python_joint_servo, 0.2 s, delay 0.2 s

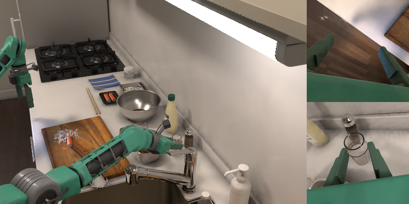R joints -11 23 42 25 151 37 12, 800 -122 59, 87 -1 -50, 0 -100 1, 43. L joints 28 -1 86 25 123 144 95, 465 487 123, 0 0 -100, 0 -100 0, 104. Torso joints 429. Base. Camera 17 -895 846, 57 66 -48, 76 -65 0
right.servo_j([-0.194, 0.396, 0.737, 0.436, 2.636, 0.643, 0.218])
right.gripper.move(0.043)
left.servo_j([0.495, -0.011, 1.509, 0.436, 2.149, 2.510, 1.654])
left.gripper.move(0.104)
torso.move(0.429)
base.move(0.000, 0.000, 0.000)

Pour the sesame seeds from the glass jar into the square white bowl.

right.servo_j([-0.193, 0.425, 0.699, 0.421, 2.628, 0.618, 0.249])
right.gripper.move(0.032)
left.servo_j([0.495, -0.009, 1.509, 0.435, 2.149, 2.511, 1.653])
